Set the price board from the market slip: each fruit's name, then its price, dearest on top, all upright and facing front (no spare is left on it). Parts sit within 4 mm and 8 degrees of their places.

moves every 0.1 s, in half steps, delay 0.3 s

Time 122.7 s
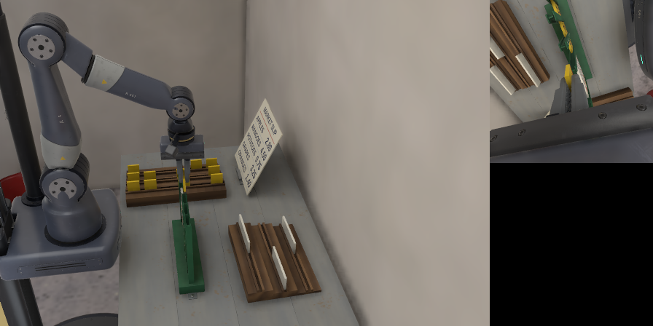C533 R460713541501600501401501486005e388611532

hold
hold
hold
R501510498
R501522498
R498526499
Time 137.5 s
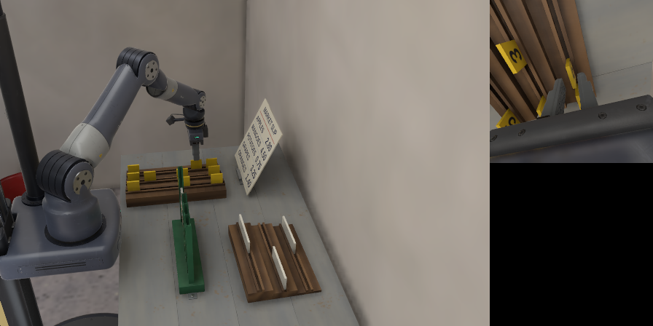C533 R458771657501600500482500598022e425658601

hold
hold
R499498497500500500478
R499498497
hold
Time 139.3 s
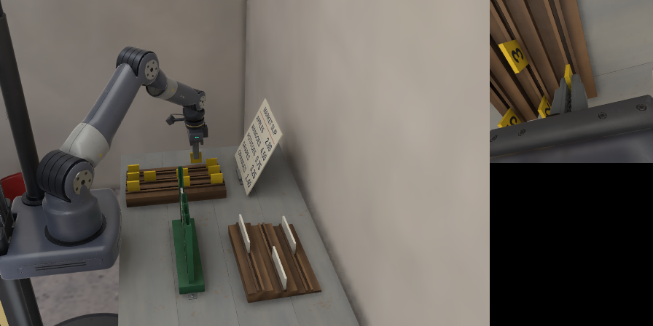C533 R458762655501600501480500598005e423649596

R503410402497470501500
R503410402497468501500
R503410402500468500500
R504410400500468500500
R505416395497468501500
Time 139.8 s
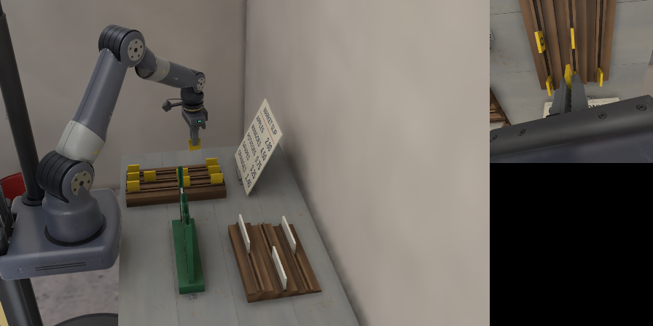C533 R459736632501600501456500590005e417627574

R504426393497466501500
R505450391498464499500
R505472384498462499500
R505492384499464502500
R508498383499464502500
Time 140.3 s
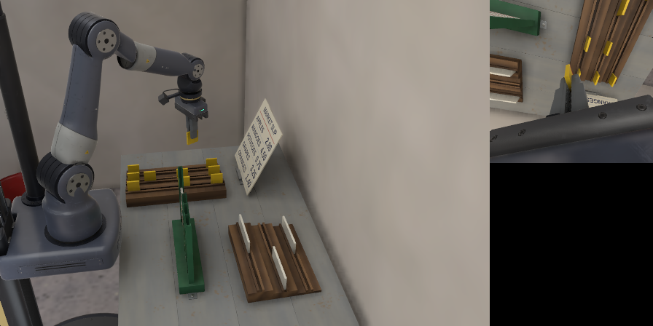C533 R460714601501600501428500570005e405615551

R509500381498462499500
R508500383498462499500
R506500382498462499500
R506500382498464499500
R506500382498464499500
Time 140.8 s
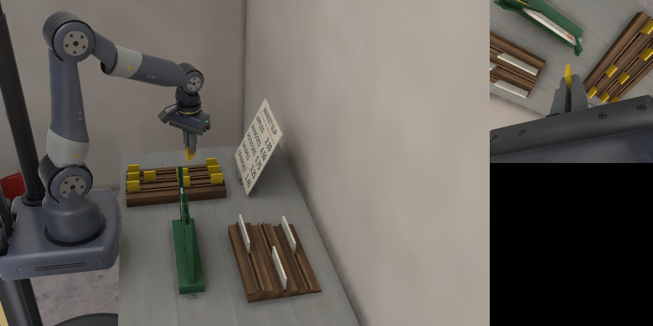C533 R461713574501600501410500544005e397611537

R506500382498462499500
R508500383497462501500
R508500383497464501500
R507502388498464499500
R506500398498468499500
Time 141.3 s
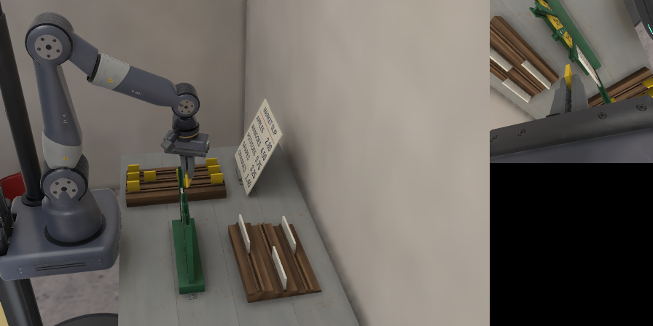C533 R463713539501600501400501507005e391611532

R505500426497478501500
R504500458497486501500
R504500481
R501500494
hold
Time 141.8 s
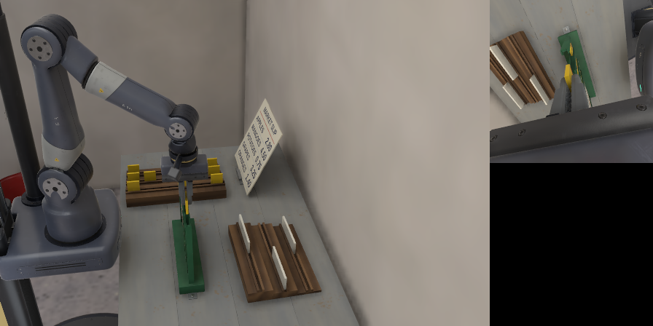C533 R464713517500600500401500483005e393611530

hold
R500510500
R500522500
R500526500
R501526498
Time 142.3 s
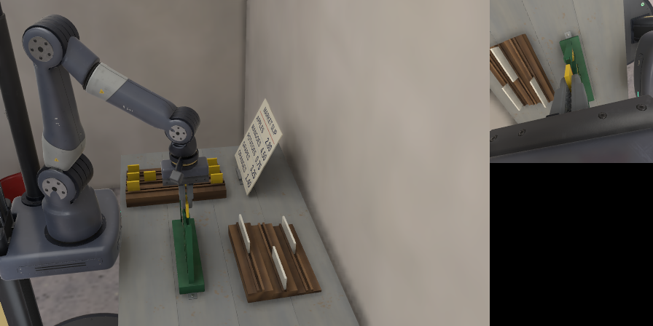C533 R464714516500600500402500482005e393611530

R498530499
R498540499
R500556500
R500570500
R498580499
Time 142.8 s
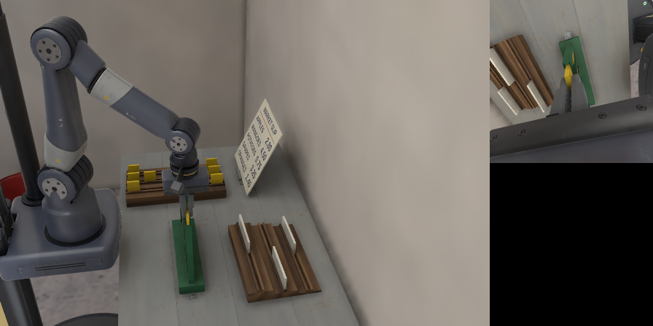C533 R464724516501600500402501482005e399612529

R498580499
R498556499
R498528499500500500517
R498508499
hold
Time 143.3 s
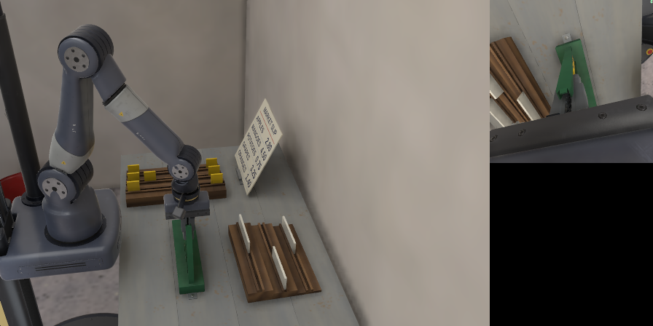C533 R464742516500600500402500482005e414615526

hold
hold
hold
hold
hold
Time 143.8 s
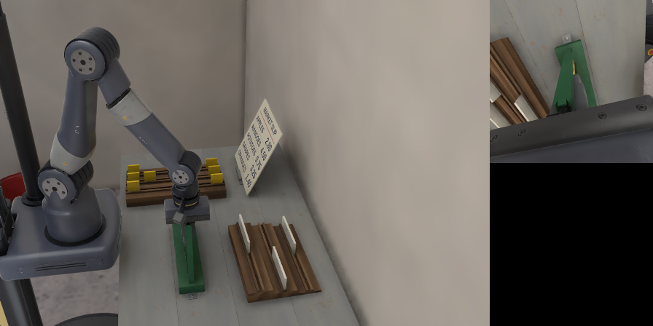C533 R464743516500600500402500482014e415616526

hold
hold
R500488500
R500472500
R500442500
R503414499
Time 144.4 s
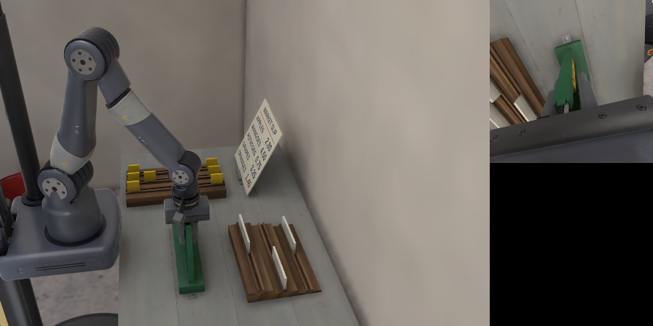C533 R464742516500600500402500482022e415616526

R505400503
R516400512
R545416530
R573446546
R590490557502498501500
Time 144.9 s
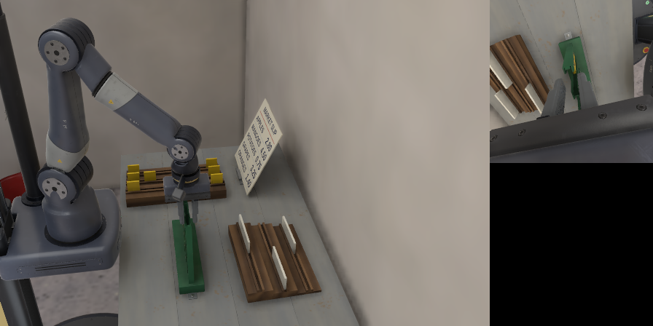C533 R466719517501600500402501482022e398611529

R596528561
R594562561
R590580559501498498500
R585586556
R587588557
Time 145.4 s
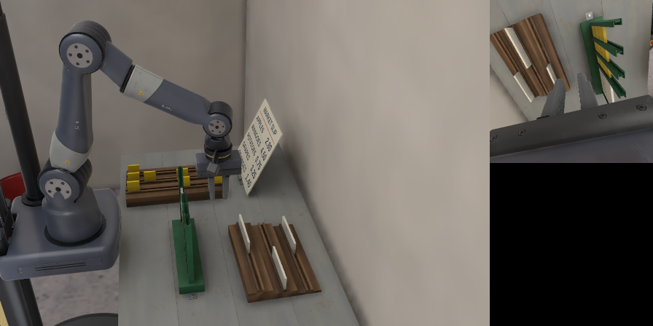C533 R491721534500600500402500481022e417616532

R587588557
R588588556
R588588556501498498500
R585588556
R583586555
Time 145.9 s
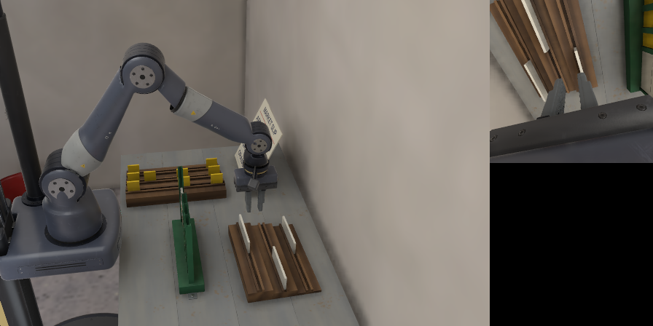C533 R513742548500600500402500481022e445634539

R579582550
R557560537
R533534520
R513514506
hold
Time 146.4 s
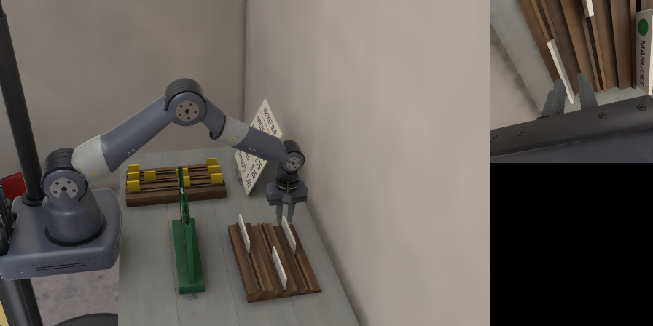C533 R534763561500600500402500480022e464659548

R498500499
R498498499500498500500
hold
hold
R498514499
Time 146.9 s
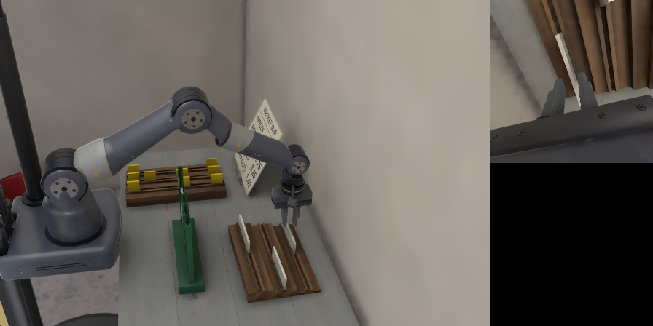C533 R535765562500600500402500479022e465661548

R500530500
R500538500
R498538499
R498528499
R498516499
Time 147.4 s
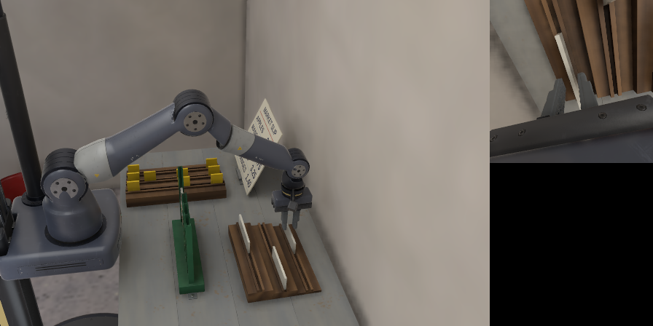C533 R536772563500600500402500479022e467665549

R498506499
hold
hold
R498498499500500500478
hold
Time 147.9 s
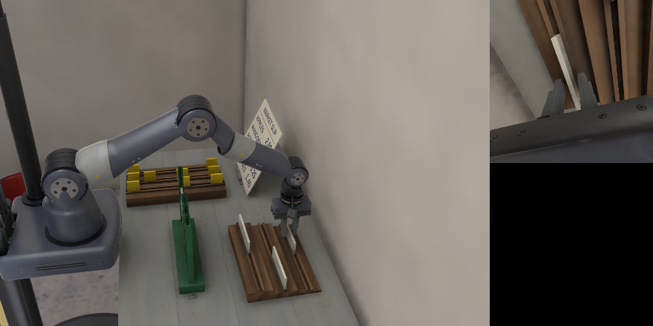C533 R536775563500600500402500479022e468668549

hold
hold
hold
hold
hold
hold
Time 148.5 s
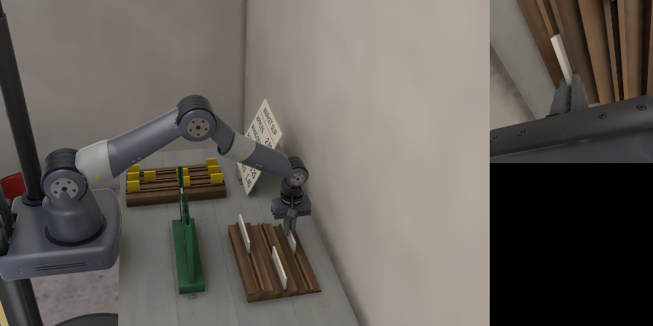C533 R536775563500600500402500479005e468668549

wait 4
R498488499
R498472499
R497444498501502498500
R492418498500508500500
R473400498500530500500
R452396499500554500500
R434394497500574500500
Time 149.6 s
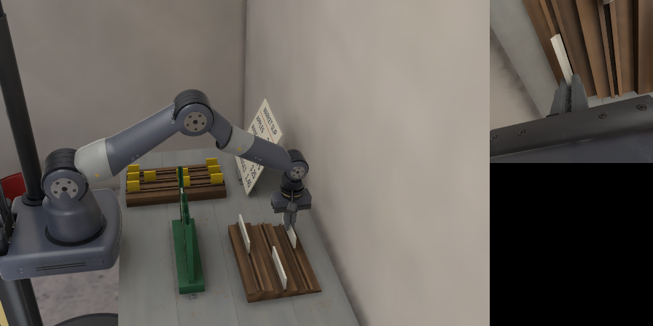C533 R535764562501600501402501482005e465660548

R422396497499586502500
R416396496501592503500
R416398496502594501500
R416398496502596501500
R418404497501594503500
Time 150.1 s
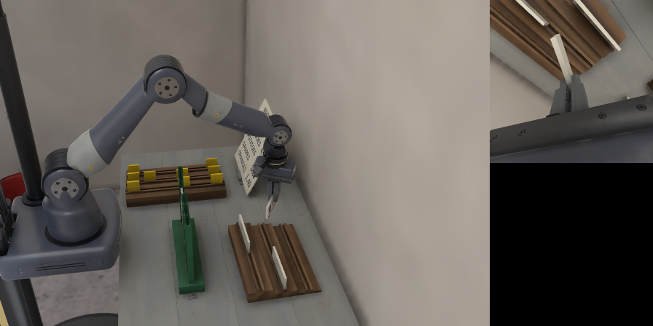C533 R517736562501600500412501548005e446635546

R415420498499596502500
R413444497499598502500
R415470498501596503500
R416488496502596501500
R418498497500596500500
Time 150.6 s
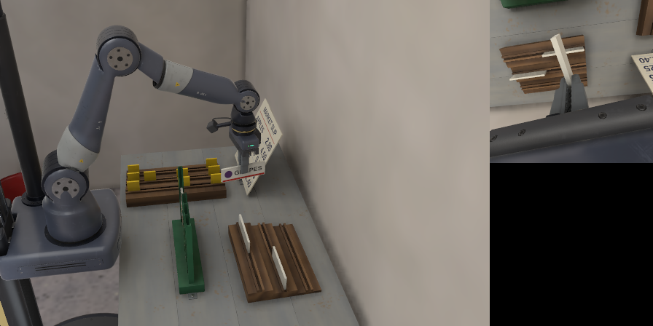C533 R495714562501600500483500599005e421619542

R415500498500598500500
R415500498502598501500
R416498496502598501500
R420498496499592502500
R429498497499584502500
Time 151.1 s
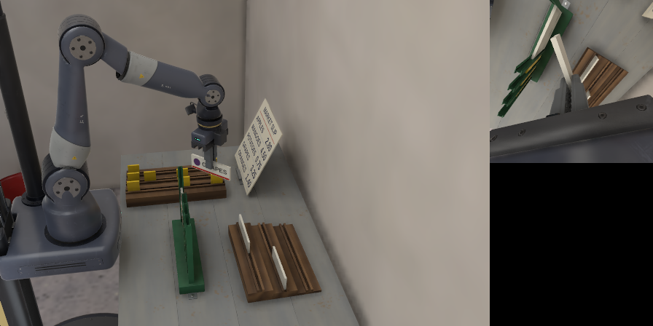C533 R470713561501600500574499568005e402612537

R450500498500558500500
R473500498502532501500
R489500498502516501500
hold
hold
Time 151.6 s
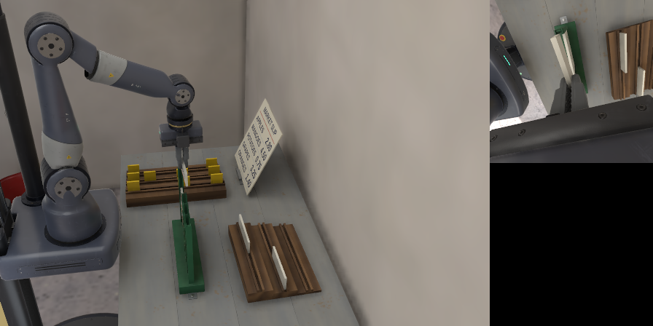C533 R456713561500600500598500518005e390611533

hold
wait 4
R501510498
R501520498
R501524498
R499526497
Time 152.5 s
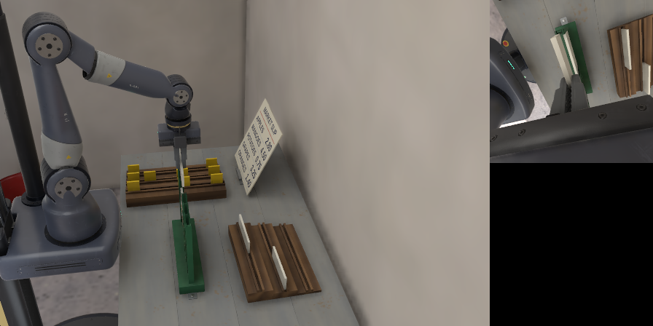C533 R456714561500600500598500517005e390611533

R498532499
R500540500
R500556500
R499566497
R499556497
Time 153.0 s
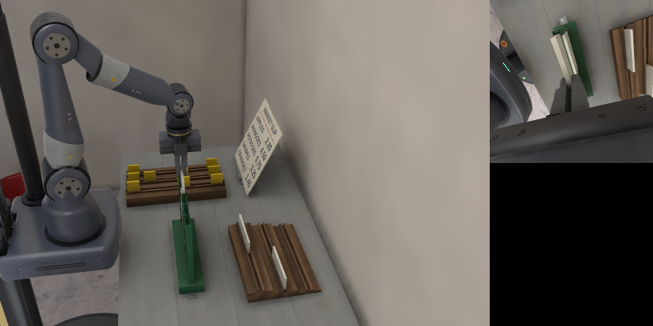C533 R456722561500600500598500517005e395611536

R498538499
R498524499
R500518500500500500517
hold
hold
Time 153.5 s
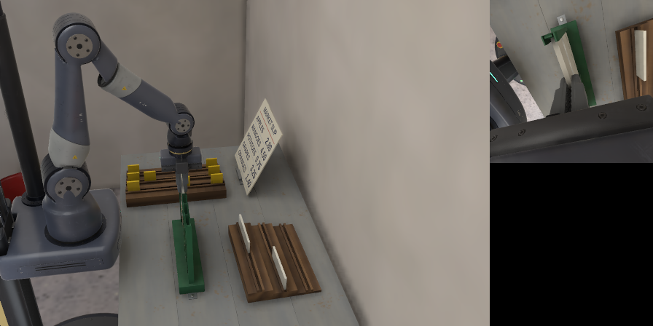C533 R456736561500600500598500517005e405613540

R499498497
hold
hold
hold
R498490499
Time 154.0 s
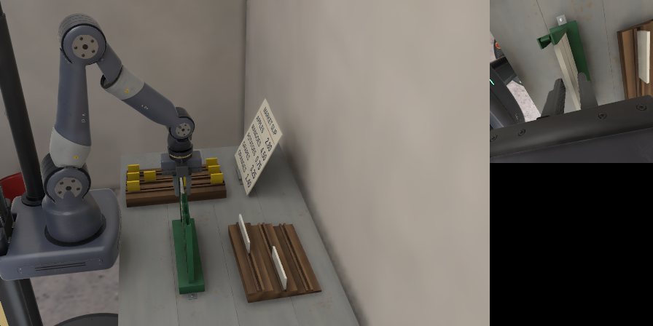C533 R456737561500600500598500517022e406613540

R498474499
R500446500
R501422503500496500500
R496424521500486500500
R494440545500474500500
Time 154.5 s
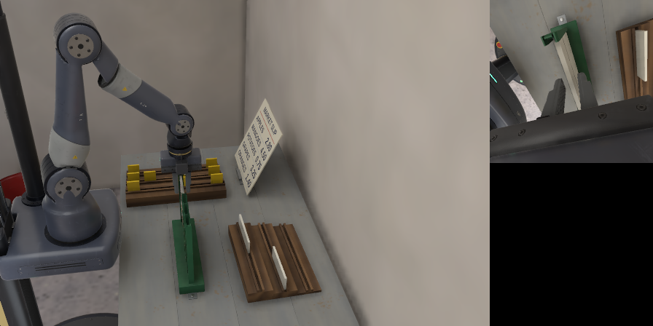C533 R456731561500600500598500517022e401612538

R492468575500456500500
R489492599500440500500
R487522611500434500500
R487546611500434500500
R487566607502436501500
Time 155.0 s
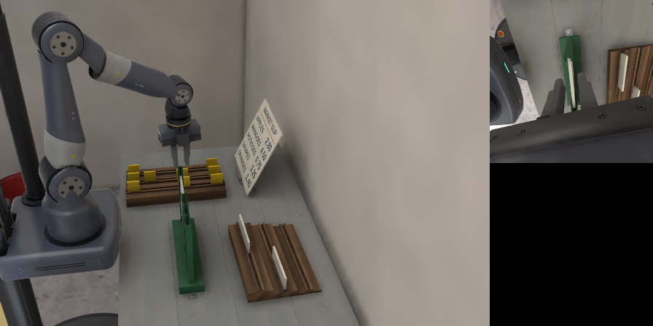C533 R454718576501600500588500548022e396611539

R486580604502438501500
R487586599502440501500
R488586600503440499500
R488586600503438499500
R487586599502438501500
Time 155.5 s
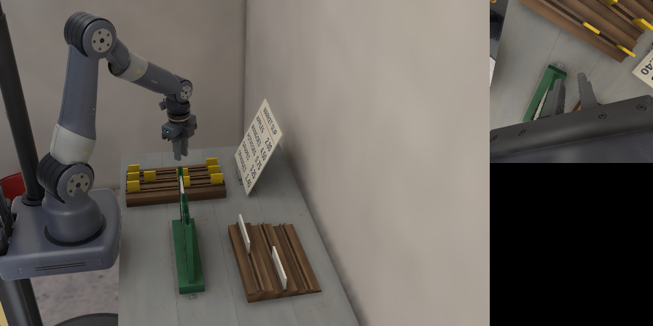C533 R450737608500600499541501591022e410619560

R488584598502440501500
R489580592503444499500
R492556563501462498500
R495532535501478498500
R498514515503490499500
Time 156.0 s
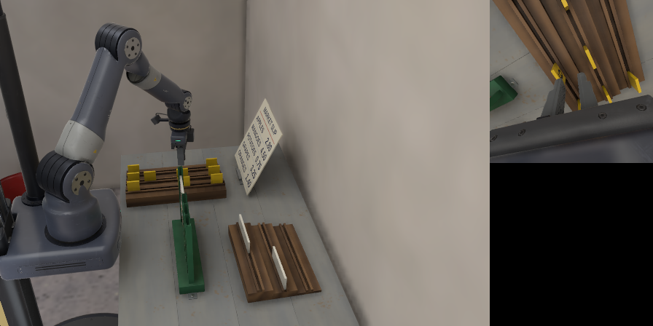C533 R447759634500600500489500599022e418635585

hold
hold
R499498497500500500500
hold
R499502497
R499514497
